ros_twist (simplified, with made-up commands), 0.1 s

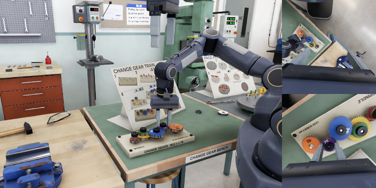R 470 -45 67, 0 0 -100, 88 48 0, 33. L 402 193 417, 0 0 -100, 0 100 0, 110. Base. Camera 206 764 449, 40 -87 -29, -91 -42 1

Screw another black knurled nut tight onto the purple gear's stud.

right_twist: {linear: {x: 0.005, y: 0.002, z: 0.008}, angular: {x: -0.01, y: 0.02, z: 2.01}}
right_gripper: {position: 0.033}
left_twist: {linear: {x: 0.000, y: 0.000, z: 0.000}, angular: {x: 0.00, y: 0.00, z: 0.00}}
left_gripper: {position: 0.110}
cmd_vel: {linear: {x: 0.000, y: 0.000}, angular: {z: 0.00}}
